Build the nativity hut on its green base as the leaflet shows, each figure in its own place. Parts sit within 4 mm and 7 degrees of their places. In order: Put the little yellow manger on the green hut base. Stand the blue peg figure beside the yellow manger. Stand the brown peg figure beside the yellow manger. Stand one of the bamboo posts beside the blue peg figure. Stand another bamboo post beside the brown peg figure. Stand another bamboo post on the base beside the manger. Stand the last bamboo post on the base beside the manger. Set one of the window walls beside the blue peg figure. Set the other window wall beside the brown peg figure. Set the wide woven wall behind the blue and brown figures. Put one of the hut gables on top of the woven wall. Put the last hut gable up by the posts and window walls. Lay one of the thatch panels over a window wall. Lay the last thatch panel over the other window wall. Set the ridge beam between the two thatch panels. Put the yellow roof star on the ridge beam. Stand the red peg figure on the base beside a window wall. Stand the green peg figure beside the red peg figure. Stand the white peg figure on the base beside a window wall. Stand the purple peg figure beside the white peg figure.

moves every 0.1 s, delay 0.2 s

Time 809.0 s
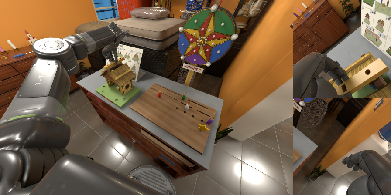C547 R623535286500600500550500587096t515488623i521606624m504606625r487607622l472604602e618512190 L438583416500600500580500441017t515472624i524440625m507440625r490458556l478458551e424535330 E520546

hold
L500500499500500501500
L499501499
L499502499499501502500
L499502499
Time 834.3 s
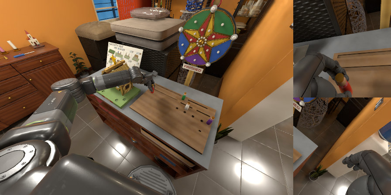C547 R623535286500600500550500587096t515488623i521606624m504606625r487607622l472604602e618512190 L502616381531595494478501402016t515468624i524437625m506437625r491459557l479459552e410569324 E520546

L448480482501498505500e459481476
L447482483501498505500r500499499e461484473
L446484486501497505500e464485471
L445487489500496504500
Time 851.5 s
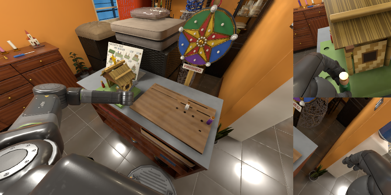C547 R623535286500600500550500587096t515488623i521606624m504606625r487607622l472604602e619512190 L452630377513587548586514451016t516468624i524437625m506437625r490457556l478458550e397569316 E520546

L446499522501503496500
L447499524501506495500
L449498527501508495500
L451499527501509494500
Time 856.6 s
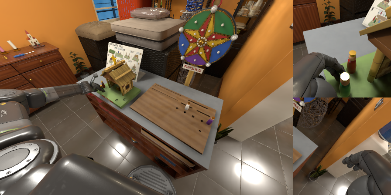C547 R623535286500600500550500587096t515488623i521606624m504606625r487607622l472604602e619512190 L403636403539583540573499432038t515480624i524427625m507426625r490459563l479461556e380562300 E520546

L500454500r500500502l501501503
L501444500
L501440500r500501501
L501440500r500501501
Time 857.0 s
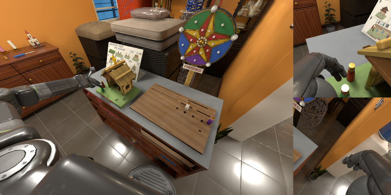C547 R623535286500600500550500587096t515488623i521606624m504606625r487607622l472604602e619512190 L403620403539583540573499432038t515480624i524427625m507426625r490459565l479461559e377557296 E520546

L502441500
L506441500
L510441498500501500500
L520445496499502501500
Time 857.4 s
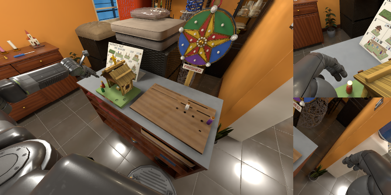C547 R623535286500600500550500587096t515488623i521606624m504606625r487607622l472604602e619512190 L404595403539583540573499432038t515480624i524427625m507426625r490460566l479461560e375553292 E520546

L529452493499502501500
L542463490499502501500
L550477488499503501500e508494515
L556492487499504501500e510494517
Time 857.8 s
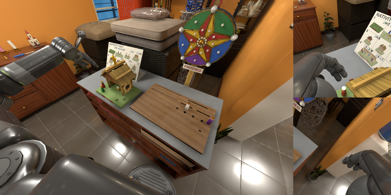C547 R623535286500600500550500587096t515488623i521606624m504606625r487607622l472604602e619512190 L415576400539584538571499430038t515480624i524427625m507426625r490460566l479461560e377551295 E520546

L557502486499504501500
L556511486499503501500
L556515486499503501500
L556517486499504501500
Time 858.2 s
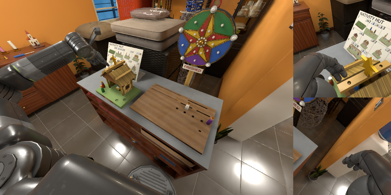C547 R623536286500600500550500587096t515488623i521606624m504606625r487607622l472604602e619512190 L437575394539585536568499427038t515480624i524427625m507426625r490460566l479461560e381550303 E520546

L555517486498504501500e523501525
L554517486498503501500e526501526
L555516486499503502500e528502526
L555517485499504502500e531504526
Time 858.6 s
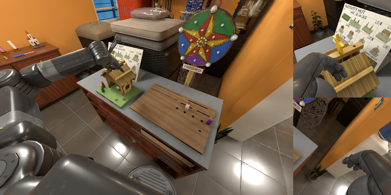C547 R623535286500600500550500587096t515488623i521606624m504606625r487607622l472604602e619512190 L460582388539586532565499424038t515480624i524427625m507426625r490460566l479461560e390551312 E520546

L554517486499504501500e534505525
L554518486499503501500e538507525
L554516486499503501500e540507523
L554518485499504501500e542506521
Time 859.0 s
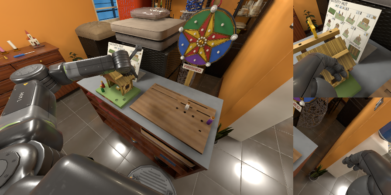C547 R623536286500600500550500587096t515488623i521606624m504606625r487607622l472604602e619512190 L483590382539587529561500421038t515480624i524427625m507426625r490460566l479461560e404553323 E520546

L554517485499504501500
L554516485499503501500
L554516486499503502500
L554516486499503502500e550509510
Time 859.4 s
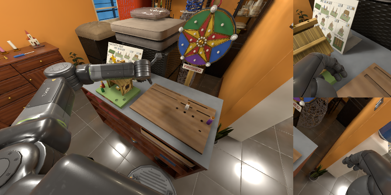C547 R623536286500600500550500587096t515488623i521606624m504606625r487607622l472604602e618512190 L505597376539588526557499418038t515480624i524427625m507426625r490460566l479461560e423556331 E520546

L554517485499504501500e551506507
L554517485500504501500e552508503
L553517485500503501500e552508500
L553515485499503501500
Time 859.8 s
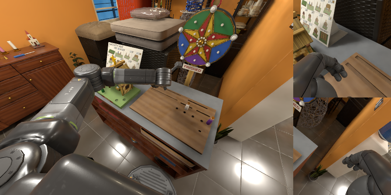C547 R623536286500600500550500587096t515488623i521606624m504606625r487607622l472604602e618512190 L528604370538590523553500415038t515480624i524427625m507426625r490460566l479461560e444560334 E520546

L553516485499503501500
L553516485499504501500
L553517485500504501500e554509484
L550518486500503501500e551507481
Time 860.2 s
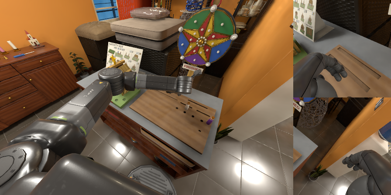C547 R623535286500600500550500587096t515488623i521606624m504606625r487607622l472604602e618512190 L550611363537591520549500413038t515480624i524427625m507426625r490460566l479461560e466564331 E520546

L547520487500503501500e548508478
L532522490e534511481
L515521495e517511488
L501514500
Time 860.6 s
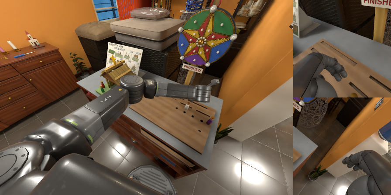C547 R623536286500600500550500587096t515488623i521606624m504606625r487607622l472604602e617512190 L569620358536592518545500411038t515480624i524427625m507426625r490460566l479461560e484568323 E520546

L498506500
hold
hold
L499499500
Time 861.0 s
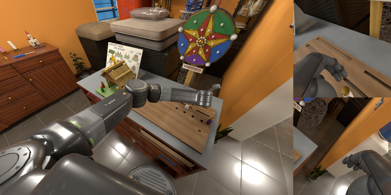C547 R623535286500600500550500587096t515488623i521606624m504606625r487607622l472604602e618511190 L570624358536591519545500411038t515480624i524427625m507426625r490460566l479461560e485570322 E520546

L498501500
L497508500
L497516500499500499500e499514496
L498523500e500521493
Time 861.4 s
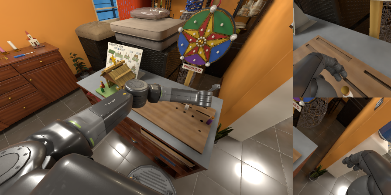C547 R623536286500600500550500587096t515488623i521606624m504606625r487607622l472604602e618512190 L569625358536591519545500411038t515480624i524427625m507426625r490460566l479461560e485570322 E520546

L498525500
L499522499
L499516500501500500500
L499508499
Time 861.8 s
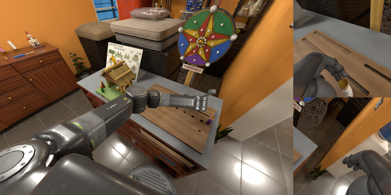C547 R623536286500600500550500587096t515488623i521606624m504606625r487607622l472604602e618512190 L569635358537591518545499411038t515480624i524427625m507426625r490460566l479461560e485578319 E520546

hold
hold
hold
L499499500t500499500i500501500m500501500
Lt500495500i500505500m500505500
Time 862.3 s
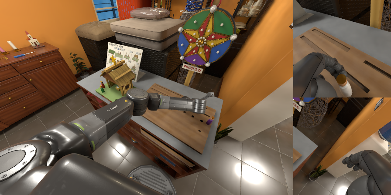C547 R623536286500600500550500587096t515488623i521606624m504606625r487607622l472604602e618512190 L569638358536591518545500411038t515480624i524427625m507427625r490460566l479461560e485579319 E520546

hold
Lt500495500i500505500m500505500
Lt500496500i500505500m500505500
Lt500496500i500505500m500505500
Lt500496500i500505500m500505500
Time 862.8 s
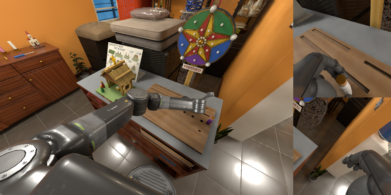C547 R623536286500600500550500587096t515488623i521606624m504606625r487607622l472604602e618512190 L569638358536591518545500411025t515474624i524433625m507433625r490460566l479461560e485579319 E520546

Lt500496500i500505500m500505500
Lt500501500i500505500m499500500
Lt500498499i500501499m500501499
Lt501491498i499502499m500504498r500500499l500499499
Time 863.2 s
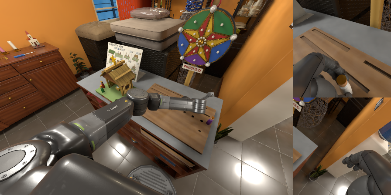C547 R623536286500600500550500587096t515488623i521606624m504606625r487607622l472604602e618512190 L569638358536591518545500411019t515472625i524439626m506437626r490460566l479461560e486579319 E520546

Lt501487497i499503499m500506498r500500497l500500497
Li499504499l501500497
L498494499i499505498r500500497l501499497
L497486500r500500497l501499497
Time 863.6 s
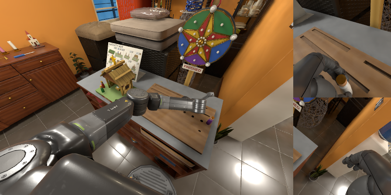C547 R623536286500600500550500587096t515488623i521606624m504606625r487607622l472604602e618512190 L569638358536591518545500411017t515470624i523438625m507437625r490460564l479461557e485579319 E520546

L486478501500499500500r500500497
L471474503500498500500r500500497l500500498
L457477504500497500500r500500497l500500498e461490521
L449483505500496500500t501488497i500506499m499507498l500500498e456492520
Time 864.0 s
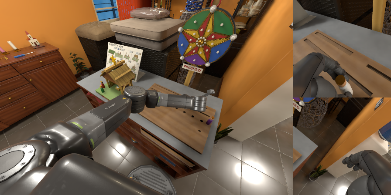C547 R623536286500600500550500587096t515488623i521606624m504606625r487607622l472604602e617512190 L563630359536591519546500411017t515470624i523439625m506437625r490460560l479460554e479576323 E520546

L445487505500495500500t501486496m499507497r500499498l500499498e453494517
L444489504499495500500t501485496i499507498m500508497e451496513
L444488505499496500500r499499499e451494510
L444489505500496500500r499499499l500499499e450493507
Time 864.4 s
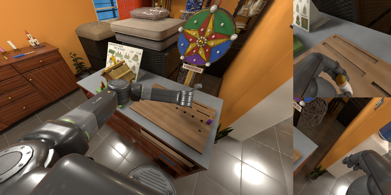C547 R623536286500600500550500587096t515488623i521606624m504606625r487607622l472604602e618512190 L543624361535591521552500414016t515470624i524439625m506438625r491459557l479459552e460574330 E520546

L444489505500496500500e451493504
L444489504500495500500e451493501
L444489505500495500500r500498499e452491498
L445489505500496501500
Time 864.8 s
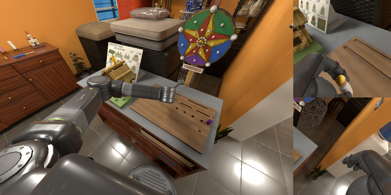C547 R623536286500600500550500587096t515488623i521606624m504606625r487607622l472604602e618512190 L520620363534591523557500418016t515470624i524439625m507438625r490458557l478458551e440571332 E520546

L444488505499496501500
L445488504499495500500
L445489505500495500500e452489485
L445489505500496500500e454486482
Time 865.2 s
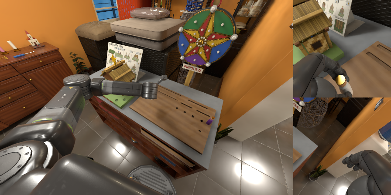C547 R623536286500600500550500587096t515488623i521606624m504606625r487607622l472604602e618512190 L498615365532591525562499421016t515470624i524439625m507438625r490457556l478458551e420567329 E520546

L445489505500496500500
L444489505500495500500
L446491505500495501500
L447494507500496501500
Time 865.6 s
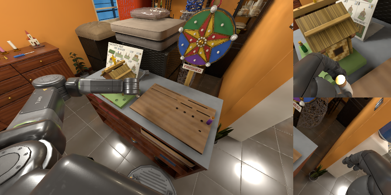C547 R623536286500600500550500587096t515488623i521606624m504606625r487607622l472604602e619512190 L475611367531591527567500425016t515470624i524439625m507438625r490457556l478458551e401563320 E520546

L451503510500496500500
L456513513500496500500
L467524515500496500500e486499486
L480532516
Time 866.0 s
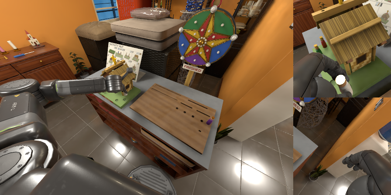C547 R623535286500600500550500587096t515488623i521606624m504606625r487607622l472604602e619512190 L455612371529591529571500429016t515470624i524439625m507438625r490457556l478458551e387560309 E520546

L494537515500498500500
L502538514
L506532511
L506523508
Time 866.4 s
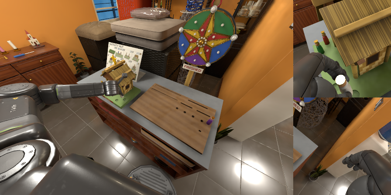C547 R623535286500600500550500587096t515488623i521606624m504606625r487607622l472604602e619512190 L451627377528591529573500431016t515470624i524439625m507438625r490457556l478458551e388564309 E520546

L504513504
hold
hold
hold
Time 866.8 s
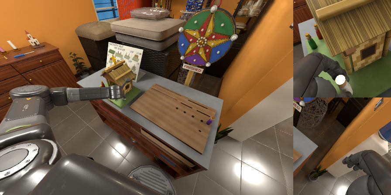C547 R623536286500600500550500587096t515488623i521606624m504606625r487607622l472604602e619512190 L452634379528591529573500432016t515470624i524439625m507438625r490457556l478458551e391567311 E520546

hold
hold
hold
L501500501
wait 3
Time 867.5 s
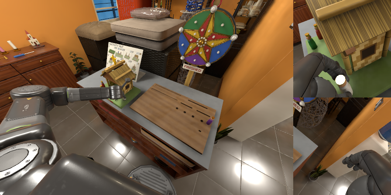C547 R623536286500600500550500587096t515488623i521606624m504606625r487607622l472604602e619512190 L452634379528591529573500432016t515470624i524439625m507438625r490457556l478458551e391567312 E520546

L500500500499500501500
L500500500498500502500
L499501500497500503500
L499501501
L499502501
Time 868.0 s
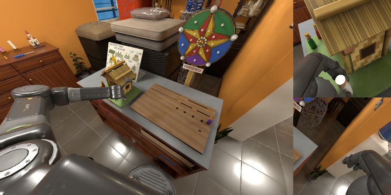C547 R623536286500600500550500587096t515488623i521606624m504606625r487607622l472604602e619512190 L452634379526592528573500432016t515470624i524439625m507438625r490457556l478458551e392567312 E520546

hold
L500502500
L500502500
L500502500
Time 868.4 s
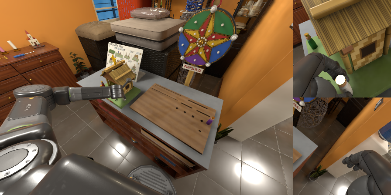C547 R623536286500600500550500587096t515488623i521606624m504606625r487607622l472604602e619512190 L452635379525593527573500432016t515470624i524439625m507438625r490457556l478458551e393567312 E520546

L500502500
L500502500
L500502500
L500502500
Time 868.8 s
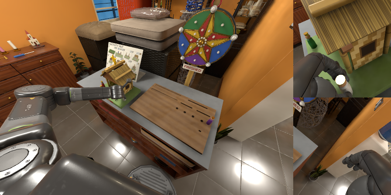C547 R623536286500600500550500587096t515488623i521606624m504606625r487607622l472604602e619512190 L452636379525593527573500432016t515470624i524439625m507438625r490457556l478458551e393568313 E520546

L500502500
L500502500
hold
hold
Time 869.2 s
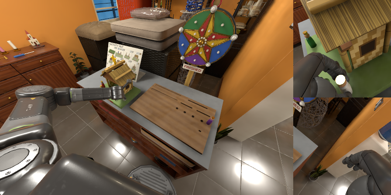C547 R623536286500600500550500587096t515488623i521606624m504606625r487607622l472604602e619512190 L452637380525593527573500432016t515470624i524439625m507438625r490457556l478458551e393568313 E520546

Lt501490497i499503499m499505498
Lt500498500i500501500m500501500
Lt500501500i500499500m500499500
Lt500501500i500499500m500499500
Lt500502500i500498500m500498500
Lt500502500i500498500m500497500
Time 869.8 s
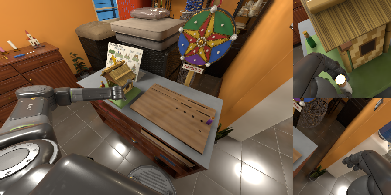C547 R623536286500600500550500587096t515488623i521606624m504606625r487607622l472604602e619512190 L452637380525593527573500432019t515472625i524438625m506437626r490457556l478458551e393568313 E520546

Lt500506500i500493500m500493500r500501502l500501501
Lt500507500i500491500m500492500r500500504l500502505
Lr500501504l500501504
Li500496500r500503504l501502504
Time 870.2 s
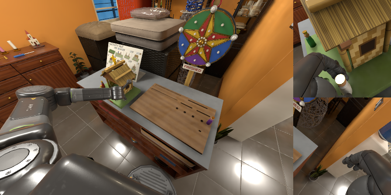C547 R623536286500600500550500587096t515488623i521606624m504606625r487607622l472604602e619512190 L452637379525593527573500432029t515476625i524433625m506431626r490457557l478459551e393568313 E520546

Lr500503504l501501504
Lr500501505l501501504
L499497499
L497490497r500500502e495492498
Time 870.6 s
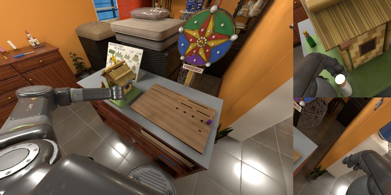C547 R623536286500600500550500587096t515488623i521606624m504606625r487607622l472604602e619512190 L452637379525593527573500432038t515480625i524427625m506427626r490460563l479461557e393568313 E520546

L494479494r500500501
L490463490
L489451486
L492445483500502500500
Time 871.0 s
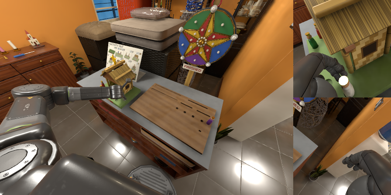C547 R623535286500600500550500587096t515488623i521606624m504606625r487607622l472604602e619512190 L450631378525593527573500432038t515480625i524427625m506427626r490460566l479461559e389564310 E520546

L503450481500504500500
L524465480501507499500
L543481481501510498500e513498514
L554495483501511498500e522502523
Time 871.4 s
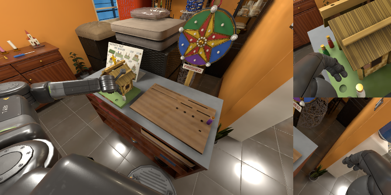C547 R623535286500600500550500587096t515488623i521606624m504606625r487607622l472604602e619512190 L450611371526593526571500429038t515480625i524427625m506427626r490460566l479461559e385559306 E520546

L557501485501511498500e527506526
L557504485501511498500e531510526
L557504485502511497500e534510525
L556504485502511497500e537508524
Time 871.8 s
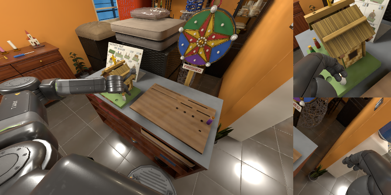C547 R623535286500600500550500587096t515488623i521606624m504606625r487607622l472604602e619512190 L471609363533592524559500419038t515480625i524427625m506427626r490460566l479461559e395561316 E520546

L556504485501511497500
L556504485501512498500
L557504485501512497500
L555504485501511497500e542508515
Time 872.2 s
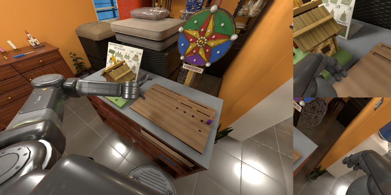C547 R623535286500600500550500587096t515488623i521606624m504606625r487607622l472604602e618512190 L495610357539590520545500411038t515480625i524427625m506427626r490460566l479461559e411565326 E520546

L555504485501511497500e543506513
L556503485501511497500e544507510
L556503485501511497500e544508507
L555503485501511497500e543507505
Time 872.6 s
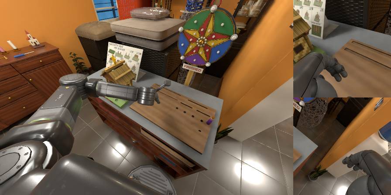C547 R623535286500600500550500587096t515488623i521606624m504606625r487607622l472604602e618512190 L518612350545588514530500405038t515480625i524427625m506427626r490460566l479461559e429568331 E520546

L555504485500512497500e543508502
L555504485500512497500e542507500
L555503485500511497500e542505498
L555504485501511497500e542505496
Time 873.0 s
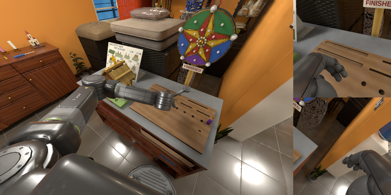C547 R623536286500600500550500587096t515488623i521606624m504606625r487607622l472604602e618512190 L542614344550586507515499401038t515480625i524427625m506427626r490460566l479461559e447571332 E520546

L556503485500511496500e542504493
L555504485500511496500e542504491
L554503486500511497500e541503489
L555504486500511497500e542504486
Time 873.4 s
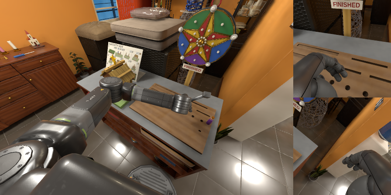C547 R623536286500600500550500587096t515488623i521606624m504606625r487607622l472604602e618512190 L566616338554584499499499400038t515480625i524427625m506427626r490460566l479461559e464573330 E520546

L555503486500511497500e542503483
L551507486500510497500e539504481
L541510489500508497500e532505482
L523515494500505498500
